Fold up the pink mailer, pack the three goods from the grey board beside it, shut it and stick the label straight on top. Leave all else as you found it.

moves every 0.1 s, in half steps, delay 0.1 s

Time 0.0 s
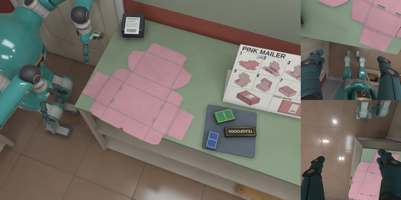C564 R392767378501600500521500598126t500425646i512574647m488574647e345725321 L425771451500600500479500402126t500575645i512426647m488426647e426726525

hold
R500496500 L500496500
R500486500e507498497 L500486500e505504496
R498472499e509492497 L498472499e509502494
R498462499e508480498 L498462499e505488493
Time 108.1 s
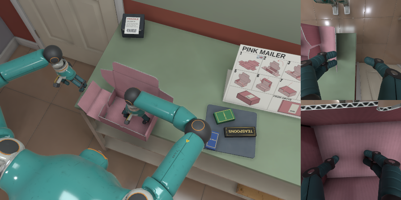C564 R479802373499600501409499540060t500462645i512539646m488538646e540728330 L410777404513599495409514540089t500553645i512447645m488447645e337726373

hold
Lt500509499i500491499m500491499
hold
hold
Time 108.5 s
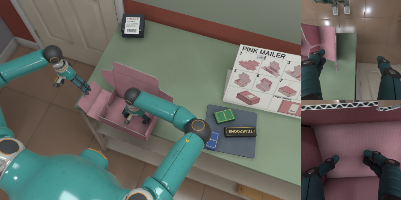C564 R479802373499600501409499540060t500462645i512539646m488538646e540728330 L410777404513599495409514540126t500575646i512428647m488428647e337726373

L501504503498500499500t500492500i500507500m500508500
Lt500488500i500512500m500513500
L501506503499500497500t500489500i500512500m500512500
L501506503498500496500t500491500i500511500m500511500
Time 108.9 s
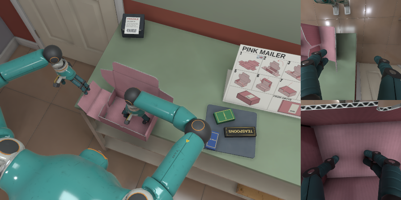C564 R479802373499600501409499540060t500462645i512539646m488538646e540728330 L410777404513599495410514540112t500566646i512436647m488437647e337727373

L499506504498502496500t500493500i500511500m500512500
L499506504498502496500t500494499i500511500m500512500
L499508504498500496500t500494499i500511500m500511500
L499508504498500496500t500493500i500511500m500512500
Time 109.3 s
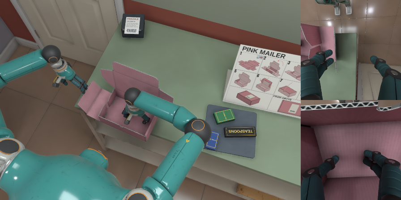C564 R479802373499600501409499540060t500462645i512539646m488538646e540728330 L410778405516598493410518541089t500557646i512449647m488451647e336727372

L498508506498500496500t500492500i500512500m500512500
L497508505498500496500t500491500i500512500m500512500
L495508507497500493500t500491500i500512500m500510500
L493508507496500492500t500491500i500505500m500505500
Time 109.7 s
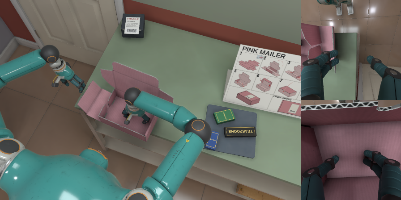C564 R479802373499600501409499540060t500462645i512539646m488538646e540728330 L409780406521597491411522540063t500546646i512465647m488466647e334728371

L488510507496500492500t500491500i500505500m500504500
L487510508496500492500t500489500
L487512508497500491500t500497499i500505499m500505499
L490514508495500489500t500487497i500513497m500512497
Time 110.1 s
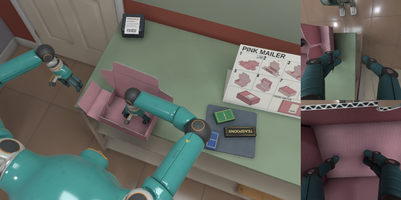C564 R479802373499600501409499540060t500462645i512539646m488538646e540728330 L407781407526596489413528539049t500536646i512469647m488469647e332729369

L492516504495500489500t500498500i500502500m500501500
L498518503495500489500t500489498i500505499m500505499
L502522501493500488500t500502501i500494501m500494501
L507526500495500487500m500495501
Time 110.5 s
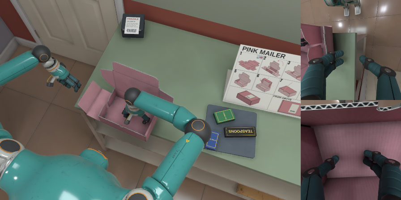C564 R479802373499600501409499540060t500462645i512539646m488538646e540728330 L406785407534593485415537538035t500528644i512475646m488475646e330730367

L509530497493500486500
L512530496493500486500e499516494
L511530498493500486500
L509530497495500487500
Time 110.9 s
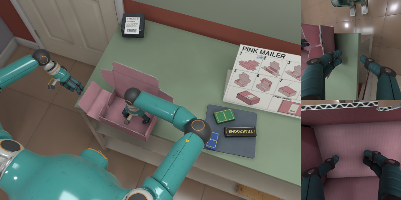C564 R479802373499600501409499540060t500462645i512539646m488538646e540728330 L408790407544588481420548536044t500531645i512470646m488470647e329734366

L511532495495500487500
L515528496493500486500
L532518488489500480500
L548508479488500475500
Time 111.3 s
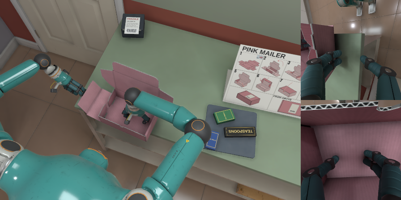C564 R479802373499600501409499540060t500462645i512539646m488538646e540727330 L411796405553581476426558533044t500531645i512470646m488470647e329740364

L547502481487500469500
L539502485485500465500
L532502488485500465500
L532500488485500468500
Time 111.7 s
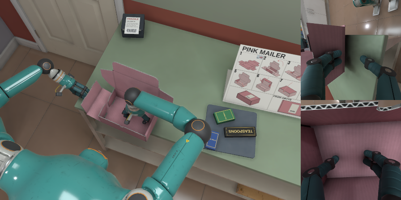C564 R479802373499600501409499540060t500462645i512539646m488538646e540727330 L421796401571563468442577526044t500531645i512470646m488470647e331749363

L540500484484500470500m500499500
L551498479488500472500
L553482478494500484500e513518502
L553468478e507494512
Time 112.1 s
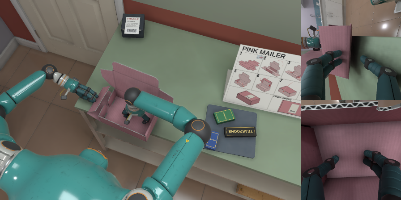C564 R479802373499600501409499540060t500462645i512539646m488538646e540727330 L429794397582543463461590518044t500531645i512470646m488471646e335758360

L553466478501500506500m500498500
L555470479504500512500m500498500
L556480478508500520500i500499500
L553490478512500528500m500501500
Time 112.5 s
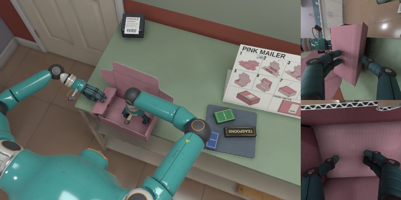C564 R479802373499600501409499540060t500462645i512539646m488538646e540728330 L440787392580549464456587520045t500531645i512469646m488468646e337756363

L540500484515500532500t500499501i500503500
L528504490515500535500t500497500i500505499m500504499
L519508496515500535500
L514508497515500535500t500498500i500505500m500504500
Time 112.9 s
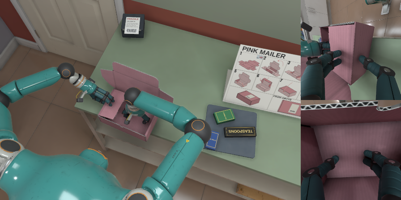C564 R479802373499600501409499540060t500462645i512539646m488538646e540728330 L448786388566570470437572529040t500528645i512470646m488470646e342748371

L514510497515500535500t500500501i500502500m500502500
L514512497515500535500t500501501i500500501m500500501e546466532
L513516499517500536500i500498501
L513520499517500536500t500502501m500498501
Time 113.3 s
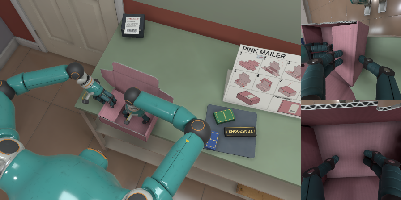C564 R479802373499600501409499540060t500462645i512539646m488538646e540728330 L449787387545587480421550536037t500527645i512473646m488473646e350740377

L513522499515500535500
L510526500515500535500t500503501
L507530500515500535500i500498500
L503532502515500535500
